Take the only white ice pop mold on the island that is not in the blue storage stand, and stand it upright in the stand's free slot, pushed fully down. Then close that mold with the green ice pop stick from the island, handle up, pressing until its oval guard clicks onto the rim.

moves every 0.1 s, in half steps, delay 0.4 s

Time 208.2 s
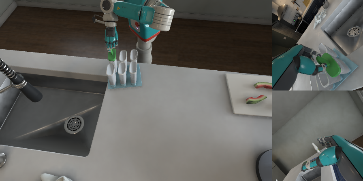C559 R434596429440487421422486561063t510492581i514569582m503570583r492570580l481569568e449583486 L469632382496600495498505600011t511484582i510455583m504471545r494472540l486473536e522599389

L504508503499502506500
L503510504
L500510502
L500510502
L501510504
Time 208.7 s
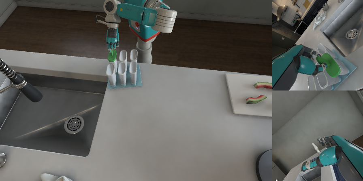C559 R434596429440487421422486561063t510492581i514569582m503570583r492570580l481569568e449583486 L470633382490599495500505600011t510484582i510455583m504471545r494472540l486473536e524600388

L501510504
L501510504
L501510504t500495499i500505499
L500512502t500494498i500506498
L500514502i501507498
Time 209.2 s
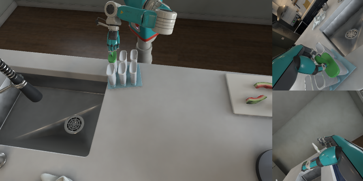C559 R434596429440487421422486561063t510492581i514569582m503570583r492570580l481569568e449583486 L470636382490599494500506600010t510483582i510456583m504471545r494472540l486473536e525601387

L502512502
L503510504i501505499
L501510504
L501508504
L500506502
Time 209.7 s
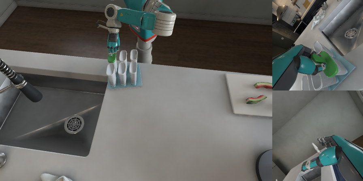C559 R434596429440487421422486561063t510492581i514569582m503570583r492570580l481569568e449583486 L470639382490599494500506600009t510482582i510457582m504471544r494472540l486473536e524603387

L500506502
L501508504
L501510504
L500512502t500498500
L500512500
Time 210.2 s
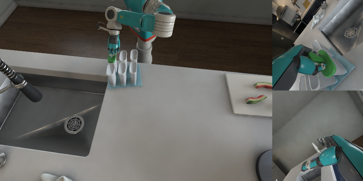C559 R434596429440487421422486561063t510492581i514569582m503570583r492570580l481569568e449583486 L470641382489599494500506600007t510481581i510457582m504471544r494472540l486473536e524604386

L500500500t501498500i501507498
Lt501496500i501508498
hold
Li500506499
Lm500500499
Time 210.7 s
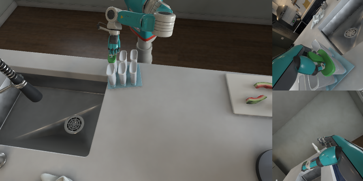C559 R434596430440487421422486561063t510492581i514569582m503570583r492570580l481569568e449583486 L470642382489599494500506600007t510480581i510456582m504471544r494472540l486473536e524604386

hold
hold
L502500502
L502496502
L502494502
L501492504500500502500t500493498r499500499
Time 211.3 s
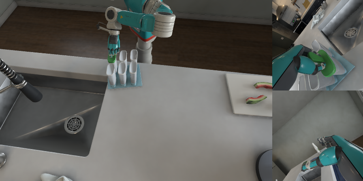C559 R434596429440487421422486561063t510492581i514569582m503570583r492570580l481569568e449583486 L470641382489599494500506600007t510481581i510457583m504471544r494472540l486473536e524604386

hold
L503494504
hold
Lt501495499i501505499
Lm500500501
Lr500500501
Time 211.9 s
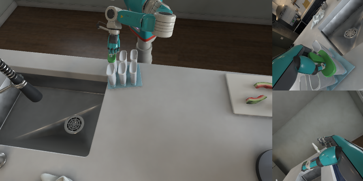C559 R434596429440487421422486561063t510492581i514569582m503570583r492570580l481569568e449583486 L470640382489599495500505600007t510481581i510457583m504471543r493473539l486473536e524604386

L501498504t500495499
L501500504
L499502504500500498500
L499506504
hold
L501502504t500497499i500504499
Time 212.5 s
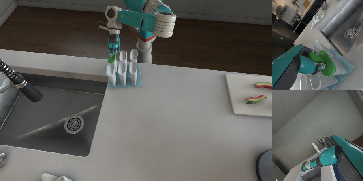C559 R434596429440487421422486561063t510492581i514569582m503570583r492570580l481569568e449583486 L470640382489599494500506600007t510481582i510457583m504471544r493473540l486473536e525604386

Lt500499500i500501500
Lt500502500i500498500
L501500504t500504500i500496500
Lt500507500i500493500
Lt500510500i500492500m500500502r500500501l500500501
Lt501510501m500500503l500500502
Lt501509500m500500504r500500502
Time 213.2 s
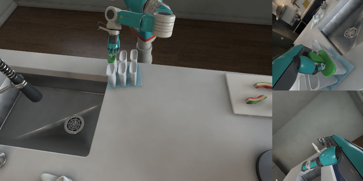C559 R434596429440487421422486561063t510492581i514569582m503570583r492570580l481569568e449583486 L470641382490599494500506600009t509482582i510456583m504471544r493473540l486473536e524604386

Lt501507500
Ll500500501
Li500499499r500500501
hold
Lt500499500i500501500r500501501l501501501
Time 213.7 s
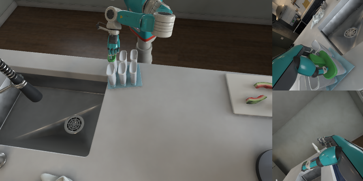C559 R434596429440487421422486561063t510492581i514569582m503570583r492570580l481569568e449583486 L470641382490599495500505600022t510492582i510448583m504471547r493473541l486473537e524604386

Lt500491500i500507500m500500499l501501500
Lt500492500i500506500m500500498r500500499l500500499
Lt500497500i500498500m500500501r500500501l500500501
Lm500500501r500500501l500500501
Lt499502500
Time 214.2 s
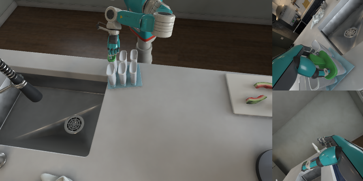C559 R434596429440487421422486561063t510492581i514569582m503570583r492570580l481569568e449583486 L470641382490599495500505600027t510496582i510447582m504471549r493473543l486474539e524604386

L503488504t499505500i500496500
L503472504
L501450504t500503500
L501434504498500500500t500500501
L504432487494498497500t500499500
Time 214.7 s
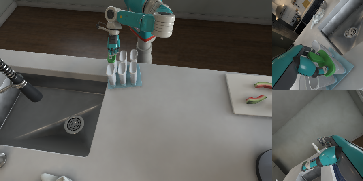C559 R434596429440487421422486561063t510492581i514569582m503570583r492570580l481569568e449583486 L470641382490599495500505600022t510491582i510447583m504471549r493473544l486474539e524604386

L506440467487498492500
L506454457484498488500
L506468455484498488500
L507480461485498490500
L506486471487500494500
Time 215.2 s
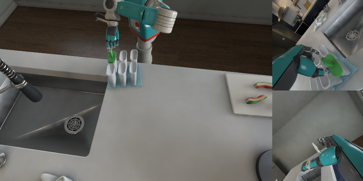C559 R434596429440487421422486561063t510492581i514569582m503570583r492570580l481569568e449583486 L470629381491599493499507600027t510494582i510445583m504471549r493473544l486474539e524600388

L504490485494500497500
hold
hold
hold
hold
